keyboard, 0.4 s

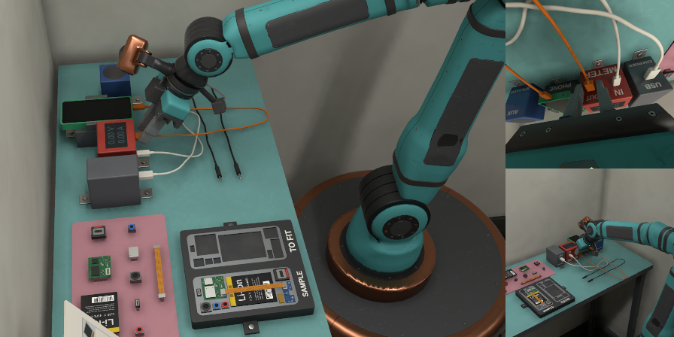R -163 925 1022, -54 84 -9, 17 0 -99, 25. Camera 1806, 3 70 71, 100 -5 0

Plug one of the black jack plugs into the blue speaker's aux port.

> d9 r21 q4
